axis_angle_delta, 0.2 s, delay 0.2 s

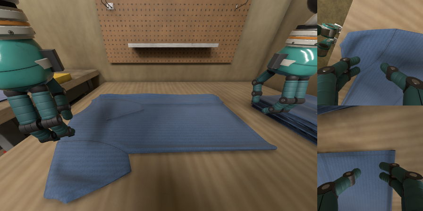R 470 -307 115, 9 0 -100, -100 -1 -9, 36, tips 0 -27 145, 12 26 147, -12 26 147. L 370 195 125, 9 1 -100, 89 45 9, 40, tips 0 29 145, 12 -28 147, -12 -28 147. Base. Head 0 30. Camera 199 0 263, 87 0 -50, 0 -100 0

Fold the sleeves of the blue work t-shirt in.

right position: -3.5 -0.1 -2.1; rotation: 0.12 0.99 0.01 3.8; gripper: 3.6; thumb: 0.0 0.0 0.0; index: 0.0 0.0 0.0; middle: 0.0 0.0 0.0
left position: -5.2 -2.0 -2.7; rotation: -0.07 0.66 0.74 6.2; gripper: 4.0; thumb: 0.0 0.0 0.1; index: 0.0 0.0 0.0; middle: 0.0 0.0 0.0
base: 0.0 0.0 0.0
